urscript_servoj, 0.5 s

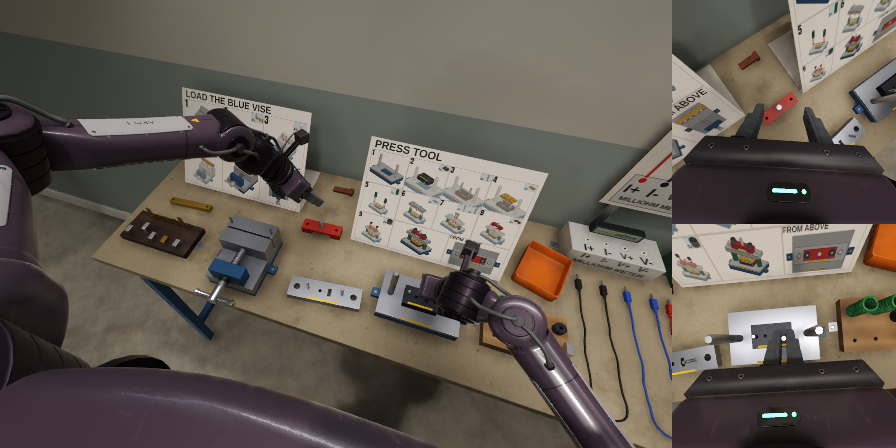R joints 12 28 -39 107 -34 -73 -101, 487 -98 975, 48 0 -88, 0 -100 0, 7. L joints 88 56 -112 86 -33 5 -98, 613 256 1042, 42 -35 -84, -64 -77 0, 57. Torso joints 914. Base. Camera 127 27 1617, 57 19 -80, 32 -95 0
servoj([0.2132, 0.4911, -0.6863, 1.8629, -0.5891, -1.2706, -1.7645]) # right
rq_move(240) # right
servoj([1.5277, 0.9755, -1.9564, 1.5075, -0.5754, 0.0889, -1.7030]) # left
rq_move(123) # left
set_torso([0.914])
set_base([0.000, 0.000, 0.0000])

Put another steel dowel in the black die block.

servoj([0.2699, 0.5320, -0.7941, 1.7849, -0.4889, -1.1855, -1.7695]) # right
rq_move(255) # right
servoj([1.5284, 0.9771, -1.9562, 1.5092, -0.5755, 0.0890, -1.7032]) # left
set_base([0.000, 0.000, 0.0002])
